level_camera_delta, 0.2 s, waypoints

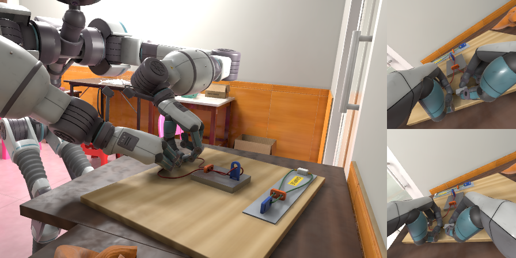R -39 269 743, 54 57 62, 76 0 -66, 0, tips 24 44 153, 24 72 155, 9 57 78. L -8 281 785, 7 100 -7, -90 9 42, 0, tips 21 -50 133, 28 -66 135, 9 -55 79. Base. Camera 1078, 1 24 97, 100 -6 0

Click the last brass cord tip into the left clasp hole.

R502501503500500500500t504539482i508462481m500500500 L496501496501498499500t507479486i505521486m500500500 B500500500
